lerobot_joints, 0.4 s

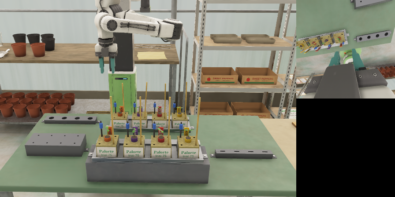R joints -67 82 83 129 -88 -100 -62, 637 27 310, 0 0 -100, 1 -100 0, 40. Torso joints 583. Base. Camera 1903 263 738, -91 -3 -41, -4 100 0
{"j1.pos": -67.0, "j2.pos": 82.2, "j3.pos": 83.3, "j4.pos": 129.5, "j5.pos": -88.1, "j6.pos": -100.3, "j7.pos": -62.3, "grip.pos": 42, "t1.pos": 582.7, "forward.pos": 0.0, "left.pos": 0.0, "turn_left.pos": 0.0}

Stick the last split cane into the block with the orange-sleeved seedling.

{"j1.pos": -53.5, "j2.pos": 82.6, "j3.pos": 86.3, "j4.pos": 132.8, "j5.pos": -87.1, "j6.pos": -97.8, "j7.pos": -79.4, "grip.pos": 42, "t1.pos": 583.9, "forward.pos": 0.0, "left.pos": -0.2, "turn_left.pos": 0.0}
